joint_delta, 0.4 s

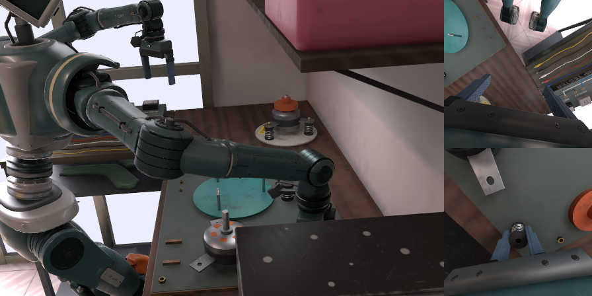R joints 97 104 -117 81 -89 70 -136, 241 -667 847, -1 -1 -100, 92 39 -1, 31. L joints 102 17 -84 95 -77 99 -100, 416 14 1082, 0 0 -100, 0 100 0, 110. Torso joints 399. Base. Camera -383 -1043 1455, 64 64 -44, 68 -73 -6

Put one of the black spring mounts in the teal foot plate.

R500519538634453542622490 L501500501499501501499500 T498
